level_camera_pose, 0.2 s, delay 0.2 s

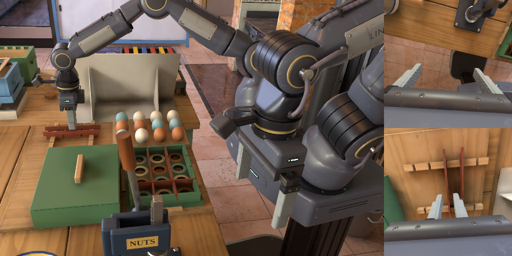R -352 563 964, 0 100 0, -20 0 98, 22. L 132 362 425, 0 100 0, -33 0 94, 110. Base. Camera 631, 3 50 87, 100 -6 0
R412641491500600500480500598022 L533590356500600500467500594110 B500500500

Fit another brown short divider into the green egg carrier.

R412649491
